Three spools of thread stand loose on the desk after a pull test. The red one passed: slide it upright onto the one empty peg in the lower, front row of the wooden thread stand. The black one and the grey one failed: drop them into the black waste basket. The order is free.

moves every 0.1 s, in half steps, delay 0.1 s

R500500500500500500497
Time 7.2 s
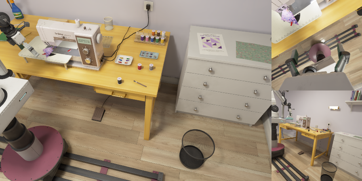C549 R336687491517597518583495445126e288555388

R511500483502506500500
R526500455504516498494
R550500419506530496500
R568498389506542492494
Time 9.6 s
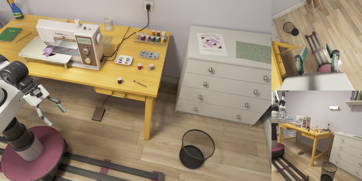C549 R412685368550581469447499415067e296552413

R581498366493520490497
R568500387492516492500
R555500411494512494500
R535500446
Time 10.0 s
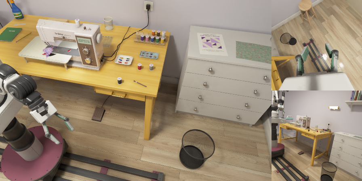C549 R425685346550577461438500421062e314553406

R517500473496504496500
hold
hold
R500500500500500500500
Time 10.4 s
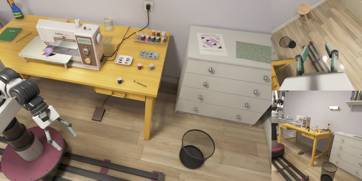C549 R428685341551575458436500423062e319554403

hold
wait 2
B501500502
B503500507
B507500514
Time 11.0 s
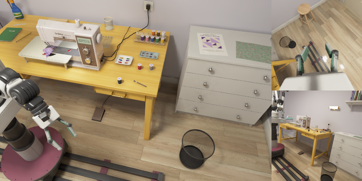C549 R428685341551575458437500423062e319554403

B511500521
B515500528
B518499535
B522498541
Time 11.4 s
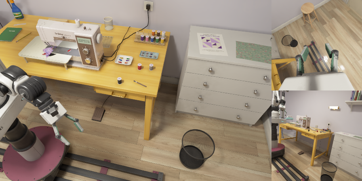C549 R436685348553575461441500419062e324554404

B526498547
B531497553
B534495559
B538492565
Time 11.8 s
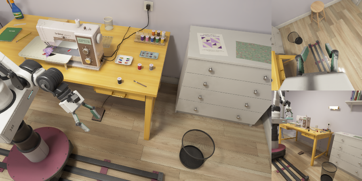C549 R453685365558575468452500412062e335554405

B541490569
B545487573
B547484577
B549480580
